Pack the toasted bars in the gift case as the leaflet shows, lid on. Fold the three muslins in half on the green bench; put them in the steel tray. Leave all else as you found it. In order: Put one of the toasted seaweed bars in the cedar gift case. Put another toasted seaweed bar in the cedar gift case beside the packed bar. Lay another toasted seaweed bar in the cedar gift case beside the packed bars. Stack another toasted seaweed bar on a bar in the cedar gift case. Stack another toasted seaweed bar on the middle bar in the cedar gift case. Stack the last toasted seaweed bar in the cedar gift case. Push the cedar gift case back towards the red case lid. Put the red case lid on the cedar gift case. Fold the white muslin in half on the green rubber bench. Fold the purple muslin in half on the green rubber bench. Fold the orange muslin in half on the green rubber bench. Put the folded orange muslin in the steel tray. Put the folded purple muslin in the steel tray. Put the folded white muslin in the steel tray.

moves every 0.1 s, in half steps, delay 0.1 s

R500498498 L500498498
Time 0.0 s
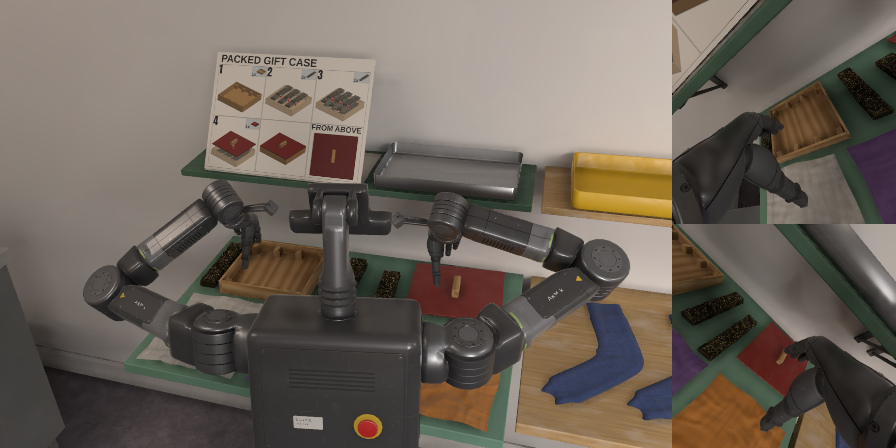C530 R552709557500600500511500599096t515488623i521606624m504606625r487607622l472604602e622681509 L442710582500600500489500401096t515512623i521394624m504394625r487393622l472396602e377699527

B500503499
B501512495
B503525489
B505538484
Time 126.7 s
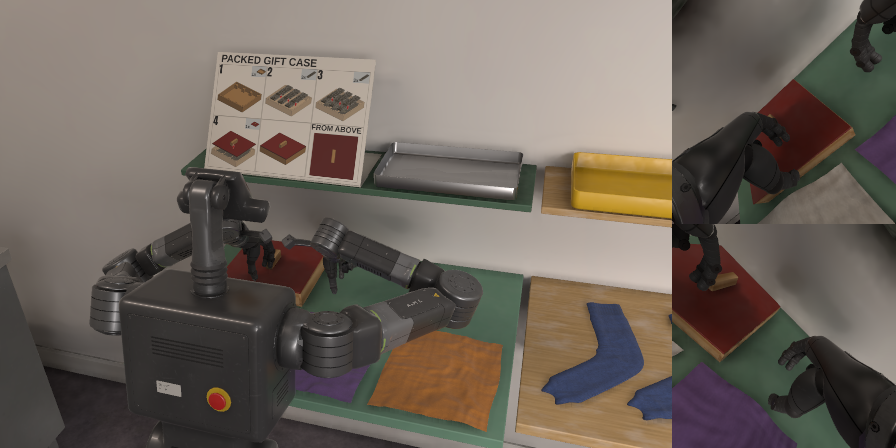C530 R494735582501600501516499599046t515516625i524578625m506578625r490540566l478539560e557706522 L445734597500600500459500409046t515484624i524423626m506422626r490460566l479461560e364722580

hold
R498498498
R498498498500500500500
hold
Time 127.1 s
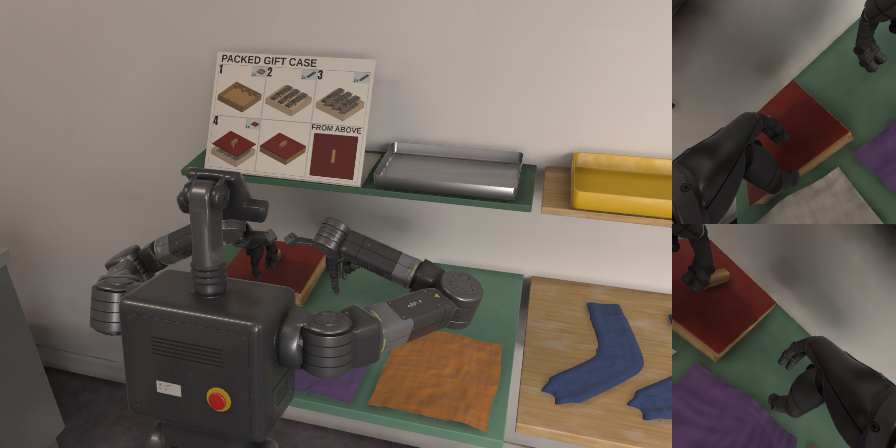C530 R495735582500600499519500598046t515516625i524578625m506578625r490540566l478539560e558706521 L446734597500600500461500408046t515484624i524423626m506422626r490460566l479461560e365720581

hold
hold
L498498500
R498498500
hold
L498498498
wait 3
B495505500
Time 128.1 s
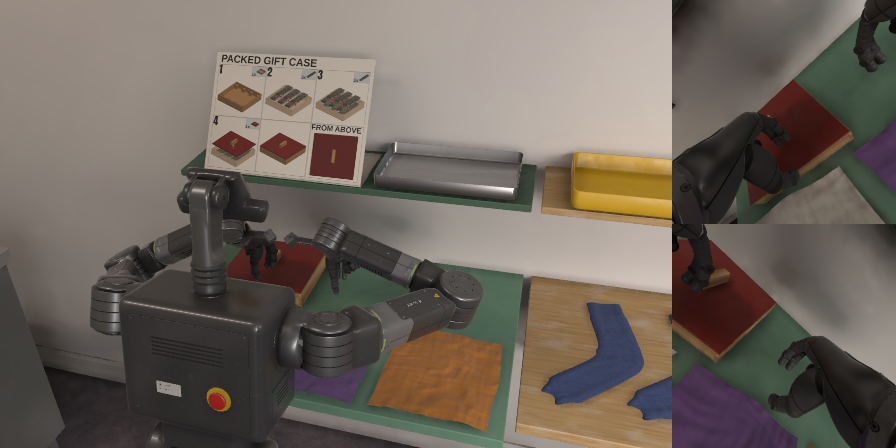C530 R495735582500600499519500598046t515516625i524578625m506577625r490540566l478539560e558706522 L446734597500600500461500408046t515484624i524423626m506422626r490460566l479461560e365720581

R498498498 B487514500
B478524500
B470533500
B463541499
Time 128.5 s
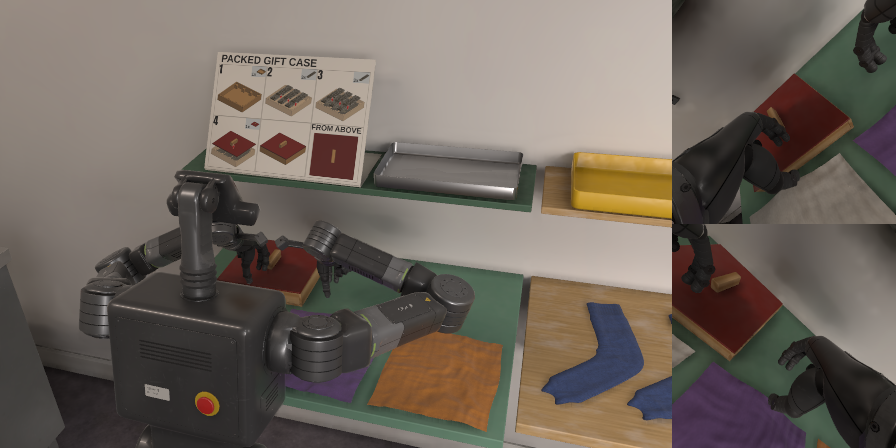C530 R487735578500600499519501598046t515516625i524578625m506578625r490540566l478539560e552706519 L438734593500600500460500408046t515484624i524423626m506422626r490460566l479461560e359720578

B458545499
B455548499
B455548500
B457547500
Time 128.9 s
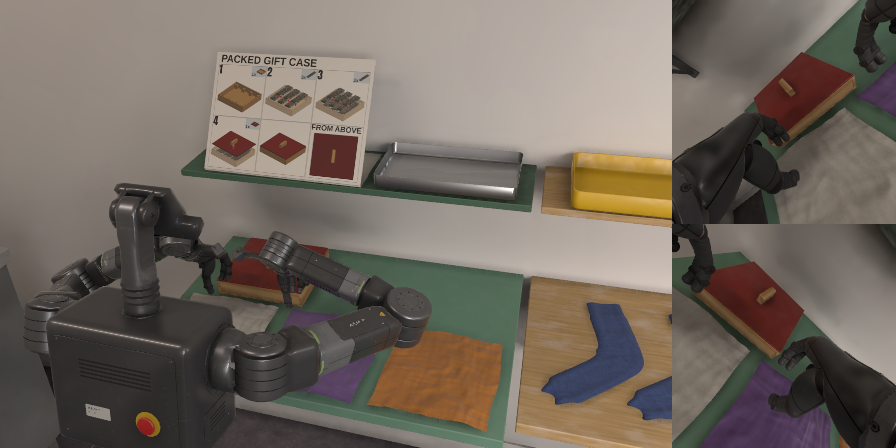C530 R464735567500600500520500598046t515516625i524578625m506578625r490540566l478539560e530706508 L415734582500600500460500408046t515484624i524423626m506422626r490460566l479461560e337720568

B461542500
B466537499
B474528499
B482519500
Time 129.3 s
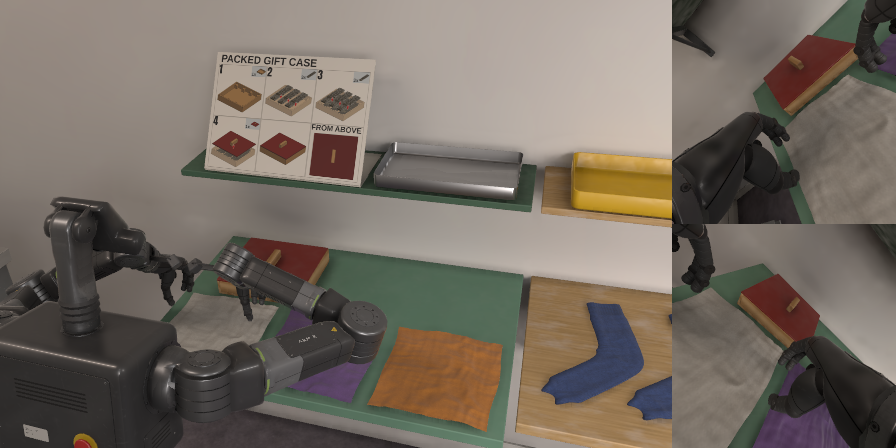C530 R442735557501600500520500598046t515516625i524578625m506577625r490540566l478539560e508706497 L394734572500600500460500408046t515484624i524423626m506422626r490460566l479461560e315720558

B491509500
hold
hold
hold
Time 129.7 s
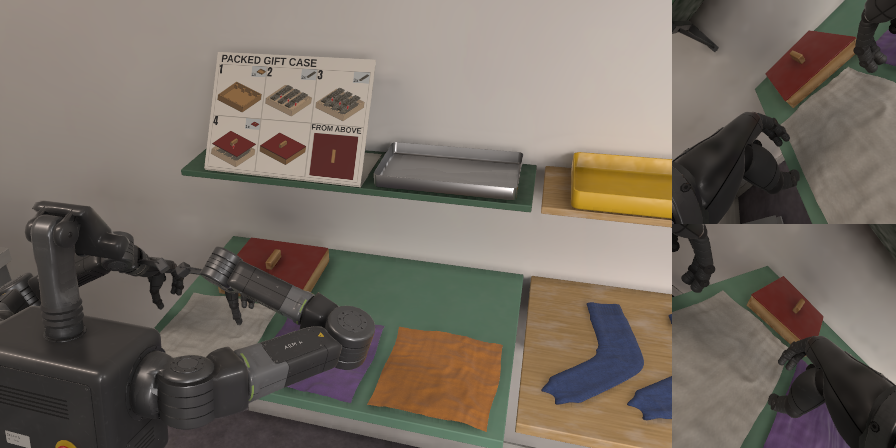C530 R439735555501600500520500598046t515516625i524578625m506578625r490540566l478539560e501706494 L390734570500600500460500408046t515484624i524423626m506422626r490460566l479461560e309720555

hold
hold
hold
hold
